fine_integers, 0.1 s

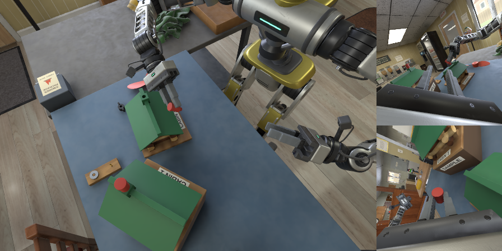R 458 -59 209, 26 86 -44, 43 -51 -74, 21. L 353 205 259, 45 -88 15, -64 -43 -63, 34. Base. Camera 673 261 771, -31 -37 -88, -72 69 -4
45837,-5931,20869,-20460,-3111,-5634,2061,35342,20503,25939,11678,-14606,21283,3361,0,0,0

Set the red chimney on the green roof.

46813,-11785,21413,-20394,-5622,-7599,111,35362,20507,25942,11670,-14596,21304,3361,6,-3,-1
